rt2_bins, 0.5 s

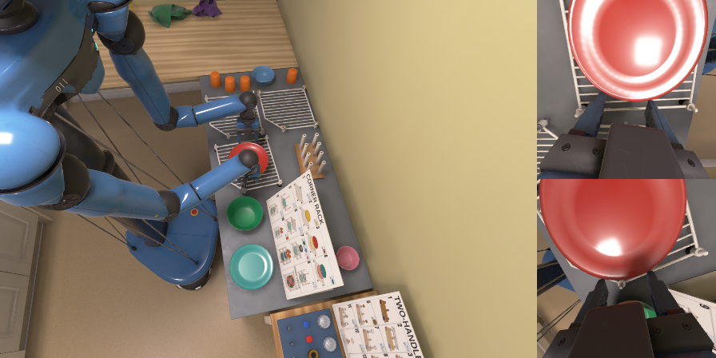R 423 108 900, -1 15 -99, 100 9 0, 64. L 404 305 902, 2 -17 -99, -99 -11 0, 64. Base. Camera 467 -425 1997, 4 44 -90, 100 6 7

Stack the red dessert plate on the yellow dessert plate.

0 127 136 113 128 128 126 81 128 136 112 129 128 126 81 128 128 128
